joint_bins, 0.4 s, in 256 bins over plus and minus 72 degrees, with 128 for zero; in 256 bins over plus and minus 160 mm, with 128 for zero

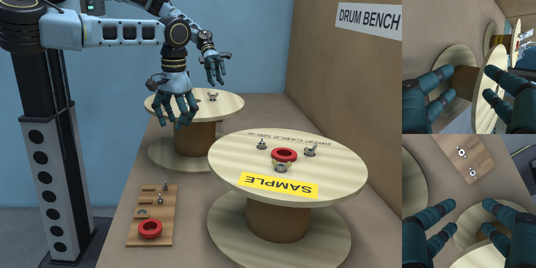R joints 40 66 -52 108 -109 87 65, 432 -321 1001, -1 1 -100, -87 50 1, 33, tips 19 -24 131, 19 25 131, -19 24 131, -19 -25 131. L joints 64 60 -95 92 -36 28 -92, 520 150 1005, 32 -78 -54, 10 -54 84, 38, tips 19 27 131, 19 -27 131, -19 -27 131, -19 27 131. Torso joints 850. Base. Camera 571 -1084 1299, -9 91 -40, 100 10 0

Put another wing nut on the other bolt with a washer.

116 130 120 111 125 103 72 75 128 128 128 128 128 128 128 128 128 128 128 128 128 128 128 128 128 128 128 87 128 128 128 128 128 128 128 128 128 128 128 128 128 128 128 128
